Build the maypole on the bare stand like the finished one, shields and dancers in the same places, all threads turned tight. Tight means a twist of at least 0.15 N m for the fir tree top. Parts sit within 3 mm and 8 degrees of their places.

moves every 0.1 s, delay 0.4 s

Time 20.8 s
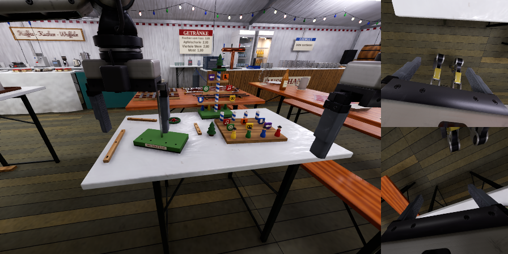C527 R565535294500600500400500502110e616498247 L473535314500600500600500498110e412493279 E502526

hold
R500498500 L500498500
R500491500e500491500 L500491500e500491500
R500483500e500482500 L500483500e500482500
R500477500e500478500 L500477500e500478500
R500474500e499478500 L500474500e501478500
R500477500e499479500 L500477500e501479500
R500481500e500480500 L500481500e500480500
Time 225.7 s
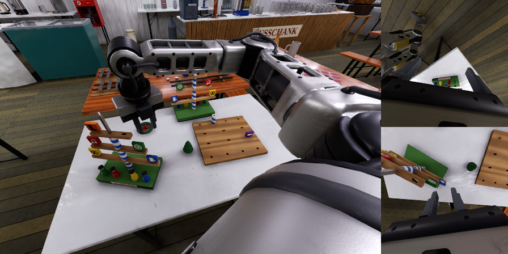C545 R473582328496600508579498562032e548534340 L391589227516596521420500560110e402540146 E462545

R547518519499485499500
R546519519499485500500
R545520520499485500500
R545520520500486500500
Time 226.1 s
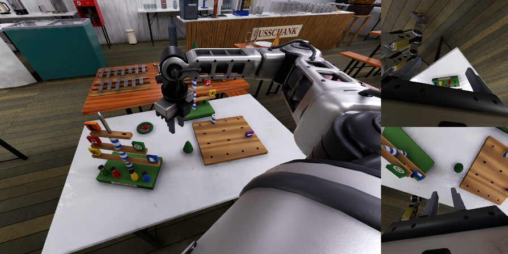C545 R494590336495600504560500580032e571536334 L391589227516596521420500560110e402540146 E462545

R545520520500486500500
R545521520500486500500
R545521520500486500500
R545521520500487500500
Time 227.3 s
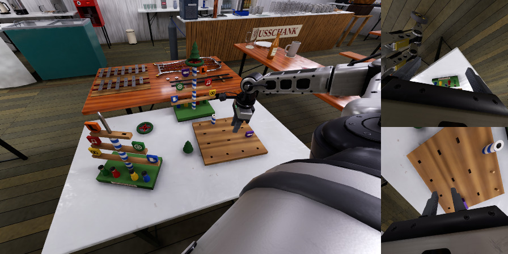C545 R554618363493600499501501600032e600533313 L391589227516597521420500560110e402540146 E462545

R522512511501494501500
R515508507500496500500
R508504504500497500500
R504502502
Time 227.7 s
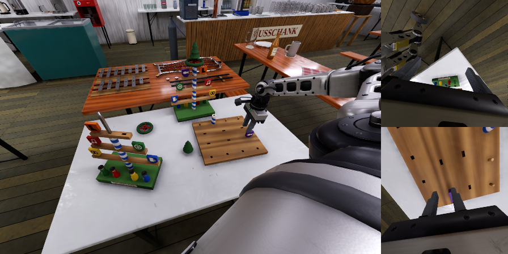C545 R572627371492600498485501599032e599535315 L391589227516597521420500560110e402540146 E462545

hold
hold
hold
hold
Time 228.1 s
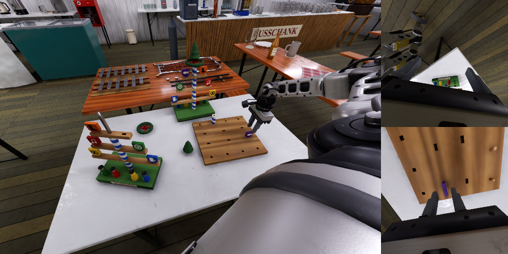C545 R578630374491600498479500598032e597536316 L391589227516597521420500560110e402540146 E462545

hold
R500505500
R500511500
R499518500
R499522500
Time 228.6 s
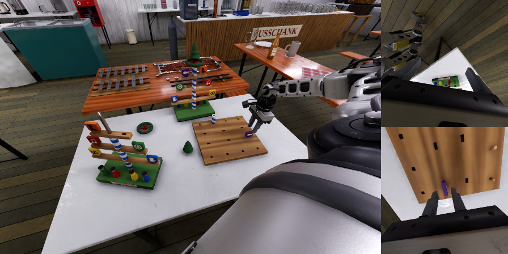C545 R578630374491600498479500598032e597536316 L391589227516597521420500560110e402540146 E462545

R499518500
R499512500
R500507500
R500504500
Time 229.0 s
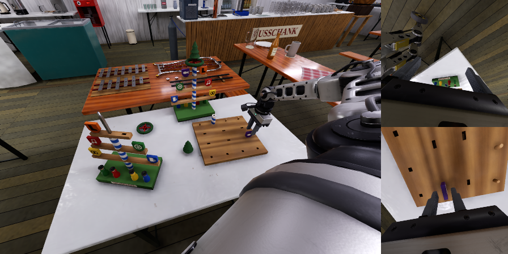C545 R578637374491600498479500598032e595540319 L391589227516597521420500560110e402540146 E462545

R499502500
hold
hold
R500500500500500500468
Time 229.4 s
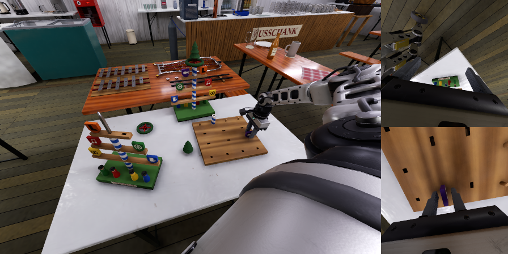C545 R578641374491600498479500598032e593542320 L391589227516597521420500560110e402540146 E462545

hold
hold
hold
hold
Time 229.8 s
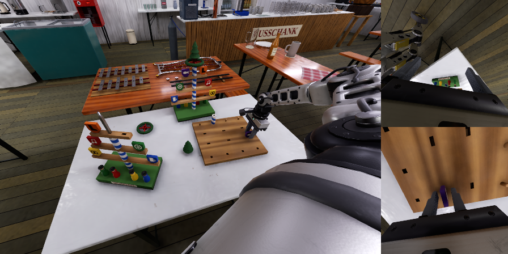C545 R578641374491600498479500598020e593542320 L391589227516597521420500560110e402540146 E462545

hold
R500492500
R500484500
R496476498501500500500
R490472496501501500500
R479473492500502500500
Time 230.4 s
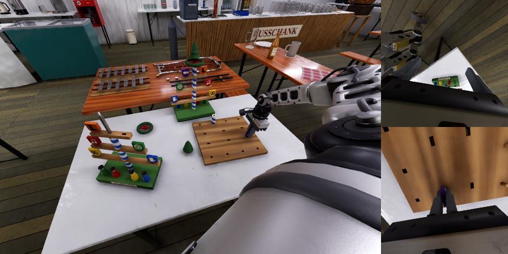C545 R578640374491600498479500598009e594541319 L391589227516597521420500560110e402540146 E462545

R467478487499502500500
R459480484500503499500
R455479483500504499500
R453479482500504500500
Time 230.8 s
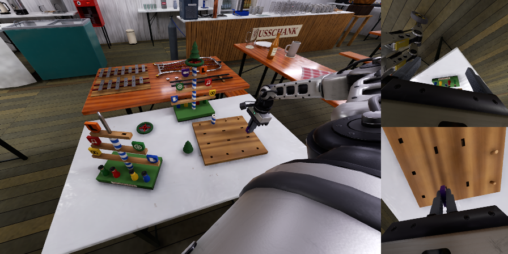C545 R573629372491600499481499598009e598535316 L391589227516597521420500560110e402540146 E462545

R453479482500503500500
R454477482499503500500
R455476481499504500500
R456474481500504500500
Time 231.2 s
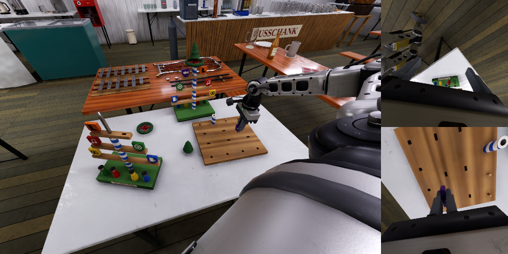C545 R553619365492600500486499599009e599534315 L391589227516597521420500560110e402540146 E462545

R457473481500504500500
R458472481500504499500
R459471481500504499500e479502518
R459471481500504499500e476500519
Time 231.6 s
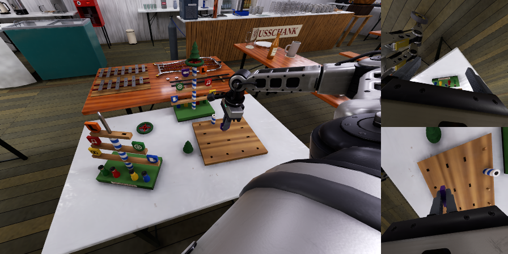C545 R533608356493600500491499600009e595535318 L391589227516597521420500560110e402540146 E462545

R457473481499504500500e469501521
R455477481499503500500
R454479481500504499500
R453480482500504500500
